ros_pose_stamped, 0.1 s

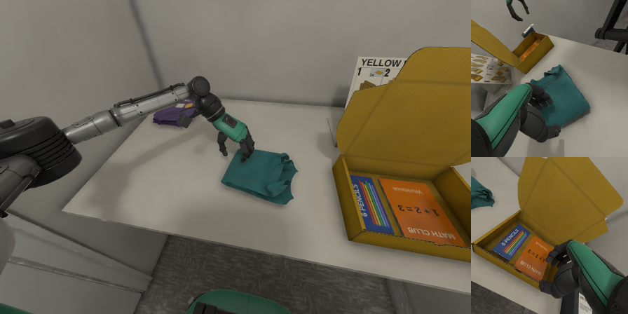R 340 -405 184, 0 -1 -100, 100 0 0, 39, tips 15 20 124, 21 74 125, 4 74 125, -13 75 122, -28 76 110. L 519 109 65, -1 1 -100, 16 99 1, 45, tips 15 -17 124, 21 -77 126, 4 -77 126, -13 -78 121, -28 -79 109. Base. Head 11 39. Camera 148 19 471, 66 15 -74, 20 -98 -3
right_pose: {position: {x: 0.3398, y: -0.4047, z: 0.1837}, orientation: {x: 0.706, y: 0.708, z: -0.004, w: 0.001}}
right_gripper: {position: 0.0395}
right_thumb: {thumb_x: 0.0152, thumb_y: 0.0196, thumb_z: 0.1245}
right_index: {index_x: 0.0211, index_y: 0.0740, index_z: 0.1254}
right_middle: {middle_x: 0.0038, middle_y: 0.0741, middle_z: 0.1253}
right_ring: {ring_x: -0.0127, ring_y: 0.0749, ring_z: 0.1218}
right_little: {little_x: -0.0280, little_y: 0.0763, little_z: 0.1096}
left_pose: {position: {x: 0.5189, y: 0.1092, z: 0.0650}, orientation: {x: -0.083, y: -0.997, z: -0.004, w: 0.004}}
left_gripper: {position: 0.0450}
left_thumb: {thumb_x: 0.0150, thumb_y: -0.0168, thumb_z: 0.1243}
left_index: {index_x: 0.0212, index_y: -0.0767, index_z: 0.1255}
left_middle: {middle_x: 0.0037, middle_y: -0.0769, middle_z: 0.1255}
left_ring: {ring_x: -0.0129, ring_y: -0.0776, ring_z: 0.1213}
left_little: {little_x: -0.0280, little_y: -0.0790, little_z: 0.1094}
base: {forward: 0.0000, left: 0.0000, turn_left: 0.000}
head: {pan: 0.200, tilt: 0.679}

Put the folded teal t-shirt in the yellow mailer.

right_pose: {position: {x: 0.3405, y: -0.4057, z: 0.1827}, orientation: {x: 0.706, y: 0.708, z: -0.004, w: 0.000}}
right_gripper: {position: 0.0394}
right_thumb: {thumb_x: 0.0154, thumb_y: 0.0199, thumb_z: 0.1245}
right_index: {index_x: 0.0211, index_y: 0.0741, index_z: 0.1254}
right_middle: {middle_x: 0.0038, middle_y: 0.0735, middle_z: 0.1252}
right_ring: {ring_x: -0.0127, ring_y: 0.0746, ring_z: 0.1218}
right_little: {little_x: -0.0279, little_y: 0.0761, little_z: 0.1095}
left_pose: {position: {x: 0.5165, y: 0.1178, z: 0.0645}, orientation: {x: -0.078, y: -0.997, z: -0.005, w: 0.004}}
left_gripper: {position: 0.0456}
left_thumb: {thumb_x: 0.0150, thumb_y: -0.0166, thumb_z: 0.1243}
left_index: {index_x: 0.0212, index_y: -0.0760, index_z: 0.1255}
left_middle: {middle_x: 0.0037, middle_y: -0.0762, middle_z: 0.1255}
left_ring: {ring_x: -0.0128, ring_y: -0.0771, ring_z: 0.1213}
left_little: {little_x: -0.0279, little_y: -0.0784, little_z: 0.1093}
base: {forward: 0.0015, left: -0.0033, turn_left: -0.008}
